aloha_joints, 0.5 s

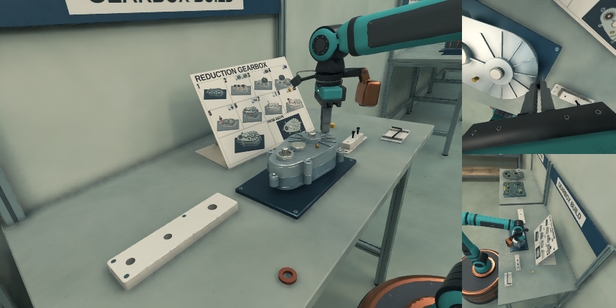R joints 11 -17 116 0 80 133, 475 -82 101, 0 0 -100, 59 -81 0, 8. Camera 181 633 382, 62 -66 -42, -75 -65 -8
[0.194, -0.292, 2.030, -0.002, 1.399, 2.317, 0.08]

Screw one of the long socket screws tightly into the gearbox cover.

[0.192, -0.292, 2.028, -0.003, 1.402, 2.625, 0.00]
